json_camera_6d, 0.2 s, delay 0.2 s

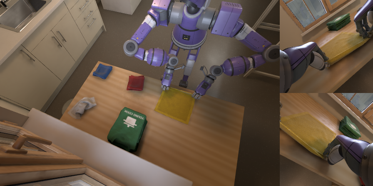R 207 -43 1095, 8 44 89, -39 84 -38, 0, tips 15 44 121, 22 56 125, 3 55 124, -13 52 122. L 389 21 1031, -13 56 82, 59 -62 52, 0, tips 15 -41 124, 22 -51 126, 4 -46 125, -12 -47 122. Base. Camera 1816, -8 -44 -90
{"right": {"position": [0.207, -0.043, 1.095], "rotation": [0.916, 0.323, -0.240, -0.394, 0.837, -0.380], "gripper": 0.000, "thumb": [0.015, 0.044, 0.121], "index": [0.022, 0.056, 0.125], "middle": [0.003, 0.055, 0.124], "ring": [-0.013, 0.052, 0.122]}, "left": {"position": [0.389, 0.021, 1.031], "rotation": [-0.800, -0.548, 0.244, 0.585, -0.621, 0.521], "gripper": 0.000, "thumb": [0.015, -0.041, 0.124], "index": [0.022, -0.051, 0.126], "middle": [0.004, -0.046, 0.125], "ring": [-0.012, -0.047, 0.122]}, "base": [0.000, 0.000, 0.000]}

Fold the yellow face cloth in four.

{"right": {"position": [0.203, -0.049, 1.075], "rotation": [0.915, 0.323, -0.240, -0.392, 0.851, -0.350], "gripper": 0.000, "thumb": [0.021, 0.078, 0.100], "index": [0.019, 0.032, 0.113], "middle": [0.004, 0.043, 0.118], "ring": [-0.013, 0.050, 0.122]}, "left": {"position": [0.386, 0.019, 1.013], "rotation": [-0.819, -0.492, 0.295, 0.572, -0.662, 0.483], "gripper": 0.000, "thumb": [0.022, -0.084, 0.097], "index": [0.017, -0.022, 0.110], "middle": [0.005, -0.034, 0.117], "ring": [-0.012, -0.047, 0.122]}, "base": [0.000, 0.000, 0.000]}
